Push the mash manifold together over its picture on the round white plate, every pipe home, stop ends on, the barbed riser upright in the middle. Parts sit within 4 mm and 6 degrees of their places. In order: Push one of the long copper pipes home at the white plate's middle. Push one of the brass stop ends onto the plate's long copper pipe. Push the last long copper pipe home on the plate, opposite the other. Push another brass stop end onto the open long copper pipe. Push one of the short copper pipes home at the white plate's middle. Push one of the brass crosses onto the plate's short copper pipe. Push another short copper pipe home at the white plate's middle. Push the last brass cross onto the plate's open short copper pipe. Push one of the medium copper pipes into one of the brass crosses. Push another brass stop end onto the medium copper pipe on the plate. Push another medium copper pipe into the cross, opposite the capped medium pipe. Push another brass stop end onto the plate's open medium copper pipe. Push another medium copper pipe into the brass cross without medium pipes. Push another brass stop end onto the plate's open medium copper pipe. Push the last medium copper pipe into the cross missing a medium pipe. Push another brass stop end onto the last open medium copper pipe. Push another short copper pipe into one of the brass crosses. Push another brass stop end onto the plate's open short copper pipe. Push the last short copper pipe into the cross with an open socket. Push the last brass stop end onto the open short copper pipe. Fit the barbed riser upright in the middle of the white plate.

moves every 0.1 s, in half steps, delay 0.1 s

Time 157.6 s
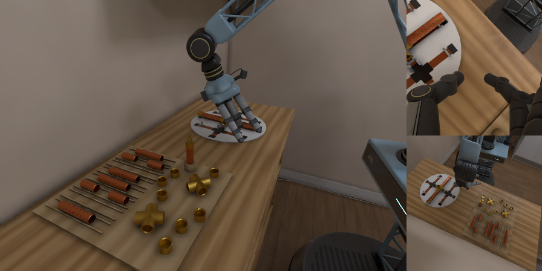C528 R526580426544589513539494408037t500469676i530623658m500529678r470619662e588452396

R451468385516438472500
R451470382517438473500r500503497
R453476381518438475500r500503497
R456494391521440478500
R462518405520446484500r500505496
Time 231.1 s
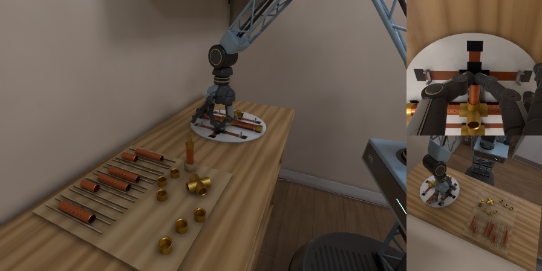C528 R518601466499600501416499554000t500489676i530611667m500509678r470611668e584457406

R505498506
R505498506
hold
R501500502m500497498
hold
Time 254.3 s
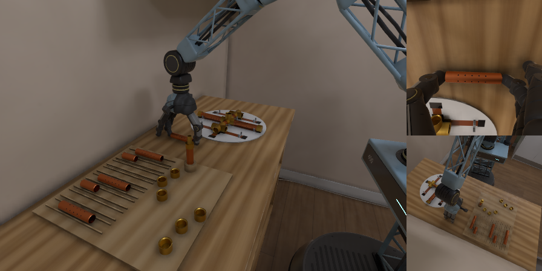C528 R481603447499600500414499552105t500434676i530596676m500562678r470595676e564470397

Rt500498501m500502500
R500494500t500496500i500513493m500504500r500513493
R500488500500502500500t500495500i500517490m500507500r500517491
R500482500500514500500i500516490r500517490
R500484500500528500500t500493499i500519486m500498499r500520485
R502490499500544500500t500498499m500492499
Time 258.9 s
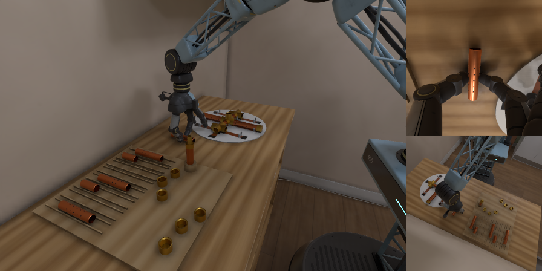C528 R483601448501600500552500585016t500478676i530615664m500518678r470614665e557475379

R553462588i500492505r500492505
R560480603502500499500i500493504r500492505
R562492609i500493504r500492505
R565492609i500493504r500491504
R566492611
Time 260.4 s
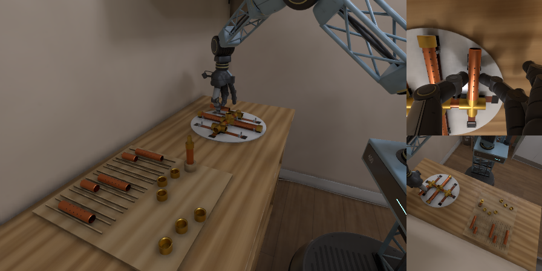C528 R523597515501600502553498585016t500478676i530596675m500518678r470595676e566478419

hold
R499504498504498502500
R500510497
R500514497503500503500
R502516499
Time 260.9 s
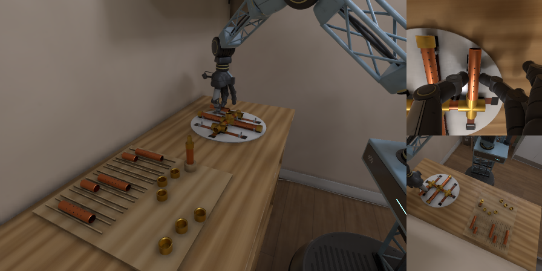C528 R523598514500600504552497585016t500478676i530596675m500518678r470595676e566477418

R502512499
R505504496
R511500494
R517500492
R517500489499500498500
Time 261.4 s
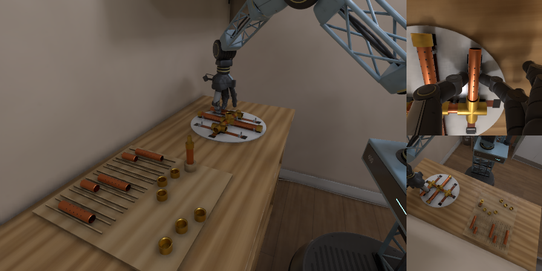C528 R524601514500600504552497585016t500478676i530596675m500518678r470595676e566477418

R515502490497500497500
R511500494
R509500495
R505498496499500498500
R502500499
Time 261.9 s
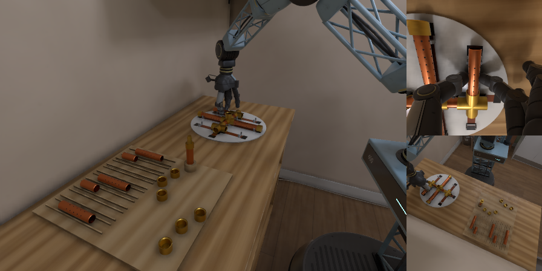C528 R527601512501600503552497585016t500478675i530596675m500518678r470595676e567476417

hold
hold
Rt500507498i500499501m500489496
R502500499500498500500t500502499m500496499
Rt500499500i500501500m500501500
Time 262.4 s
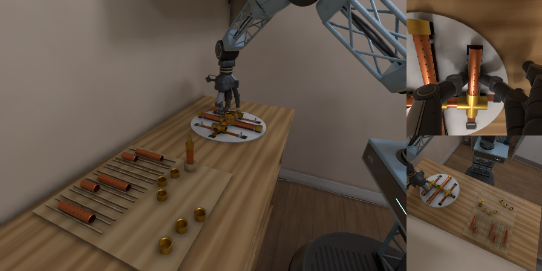C528 R527601512501600503552497585016t500478676i530596676m500518678r470595676e567476417

R502500499500500500500i500500499
Rt500499500m500501500
Rt500499500
Rt500497500i500501500m500503500
R500498500t500498500i500503499m500502500r500502499
R500488497t500495500i500506498m500505500r500506498
R497476493499498498500t500493500i500516491m500508500r500517491
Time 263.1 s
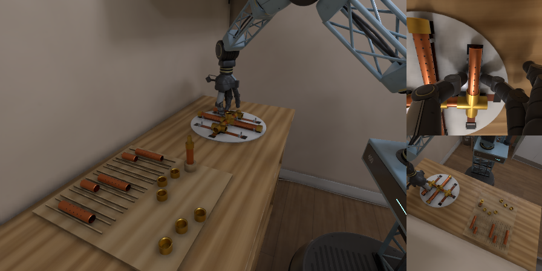C528 R527601512501600503552497585023t500475676i530597675m500522678r470595676e567475417

R489464473499488496500i500520488r500520488
R480460449498478491500i500519487r500516490
R467462418496464485500i500513490r500514490
R458468397493456482500i500508494r500510492
R454470386494452479500i500505496
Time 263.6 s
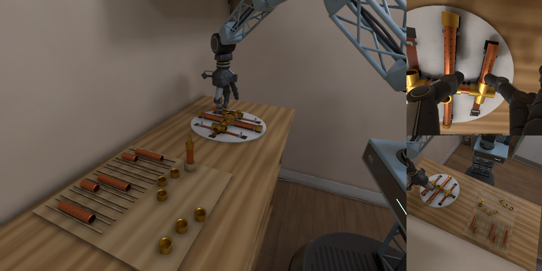C528 R522592499508600501534496594037t500469676i530620660m500529678r470619662e568470406

R457468383498450478500r500504497e488486422
R455468384501450479500i500501499
R454468383501450479500
R455468384501452479500
R455468384504452479500
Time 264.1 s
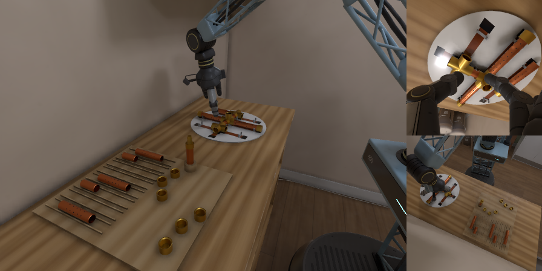C528 R512584472523597507494494600038t500468676i530624657m500529678r470625657e567467390

R456470382506452479500
R456472382508450481500
R457470383511450481500
R457468383512452483500
R459470382512452483500e518486449
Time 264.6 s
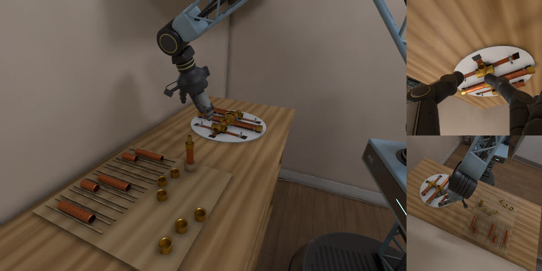C528 R501576443532591526451493587038t500468676i530624657m500529678r470625657e568464370

R460472381513452484500e524482473
R461470385516452487500e524480488
R459470382517452489500e520486489
R460472383517452489500e515490490
R461476385518452491500e508494488
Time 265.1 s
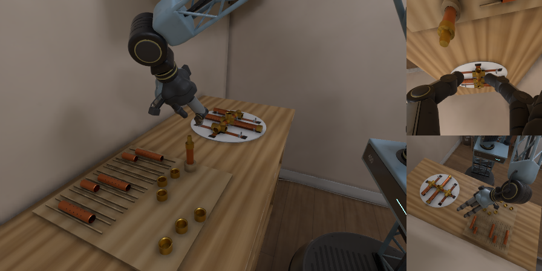C528 R490568412527582551418492556038t500468676i530624657m500529678r470625657e574459362

R465494390518456493500e500502487
R469518401516460495500e489510486
R478548431510472497500e477520490
R486568460507482499500e471524490
R494576487
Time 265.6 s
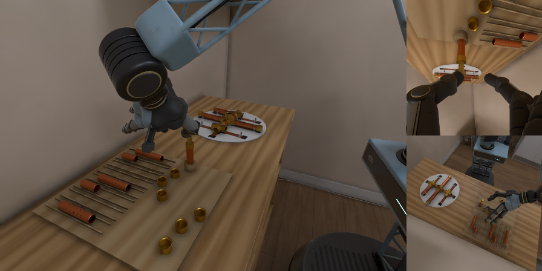C528 R481571386508572569402491520038t500468676i530624657m500529678r470625657e572462358

R500574497
R501556502
R500536503
R500516500
R501506502
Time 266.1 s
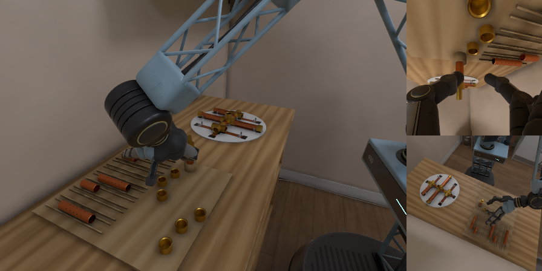C528 R480585385507571570402491518038t500468676i530624657m500529678r470625657e567466356

hold
hold
hold
R500510503
R498522504499500498500
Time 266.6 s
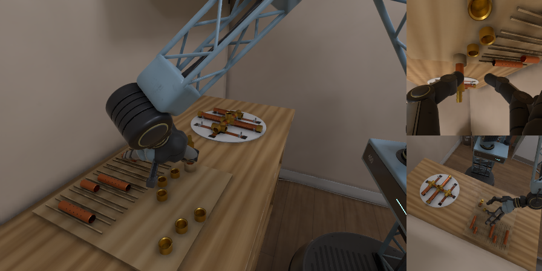C528 R480586385507571570402491518038t500468676i530624657m500529678r470625657e566467356

R498534504
R498538501
R500540500
R500540500
R500530500
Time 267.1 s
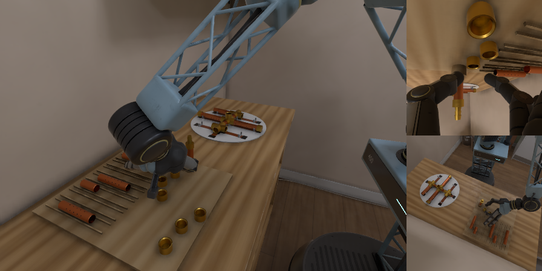C528 R480595386507572570402492519038t500468676i530624657m500529678r470625657e563470356

R502518499
R501508502
R501504502
hold
hold
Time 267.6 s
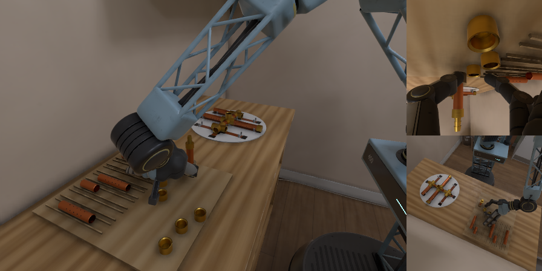C528 R480599386507572569402492518038t500468676i530624657m500529678r470625657e561473355

R500504500
R501510502t500502500m500497500
R501514502t500505500m500494500
R500512503
Rt500505500m500494500
R498504501498500501500t500505500m500494500
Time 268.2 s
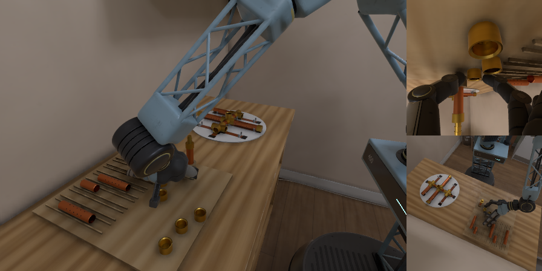C528 R480601386507571570402492519031t500471676i530624657m500525678r470625657e560474355

Rt500505500m500494500
Rt500505500m500498500
Rt500505499i500499501m500492497r500498501
Rt500510496i500494505m500484493r500494505
Rt500515494i500493506m500477490r500493506
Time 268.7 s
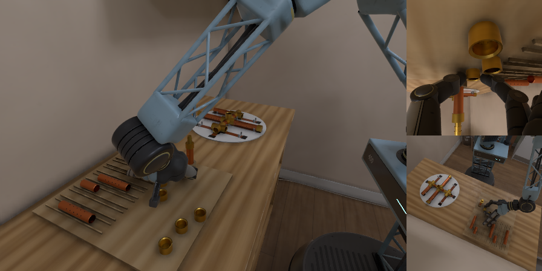C528 R480601386507572569402492519025t500473676i530624657m500521679r470624658e560474355

Ri500492506m500479491r500492506
Ri500492506m500479492r500492506
R500498500i500492506r500492506
R500480500i500492505r500492505
R500456500i500492505r500492505
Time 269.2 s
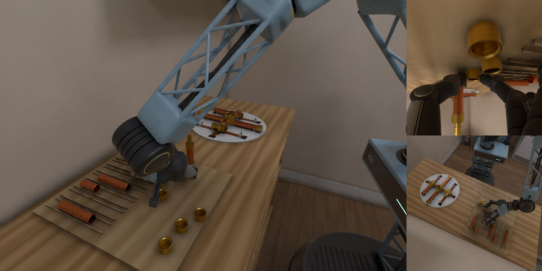C528 R480601386507572569402492519022t500474675i530615665m500520678r470613666e560473355

R500428500t500512496i500492505m500482493r500492505
R501412502t500508498i500492505m500488496r500492505
R501402502t500506498i500492505m500490497r500492505
R501402502i500491504r500494503
R499406506498502501500t500507498i500493504m500489496e538464521
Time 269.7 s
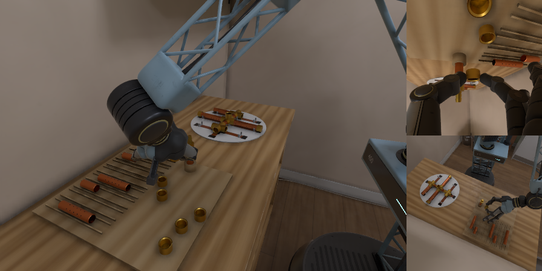C528 R480580386507572569402491518023t500474676i530601673m500520678r470600674e570463357

R498414517494502502500i500494503m500490496
R499444547478504505500t500508498m500488496r500498501
R501480574463508509500m500489496r500497501
R502516601453510512500t500509497m500487495e534472565
R501540610446510516500t500511496m500483494e526482551
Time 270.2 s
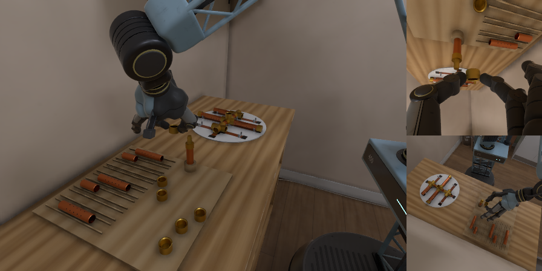C528 R480566397505584554403491524023t500474676i530595677m500520678r470595676e580454370

R499548607445508518500t500513496m500481493e518490547
R499548604449508520500t500514495m500479492e507496553
R501546600454508519500t500515495m500478491e498504558
R501546597454508519500e490510564
R501546597455508521500e485518571
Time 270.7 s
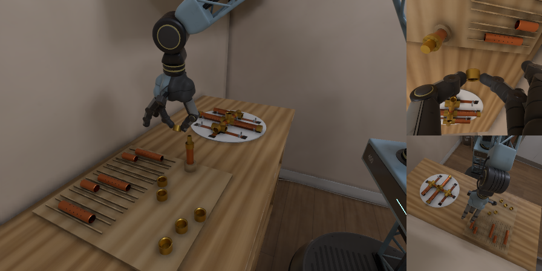C528 R480579422494599513407490535022t500474675i530594677m500520678r470594676e580455384

R503546596456508522500e482526579
R503546596456508522500e478534584
R504550597455508524500e470546591
R502554601453508525500e465558600
R502554598455508526500e466568607
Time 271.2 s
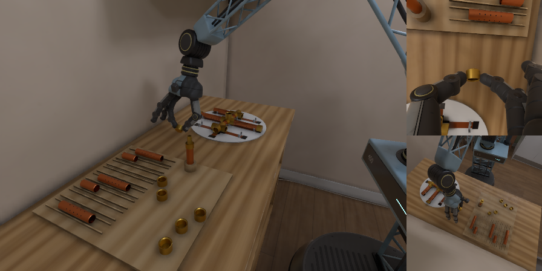C528 R480589442478596480411489545022t500474675i530594677m500520678r470594676e576461400

R501542581465506523500e485556602
R501528553477504516500
R503512523489504509500t500512496m500482493
R501506507495502504500t500511497m500484494
Rt500506498i500499500m500490497r500499500
